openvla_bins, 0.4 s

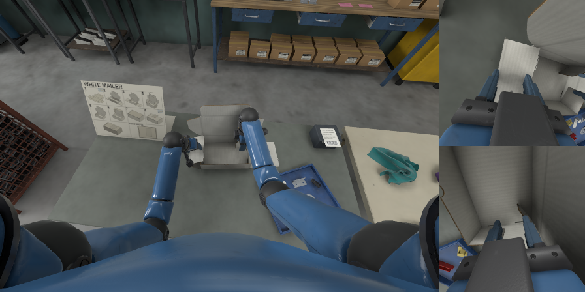R 112 -9 901, -3 49 87, -9 -87 49, 47. L -128 11 883, 20 13 97, 96 -20 -17, 54. Base. Head 0 58. Camera 840, 0 -53 -85

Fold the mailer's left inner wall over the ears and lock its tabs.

129 130 125 122 131 136 157 128 128 128 129 128 127 138 128 128 128 128 128
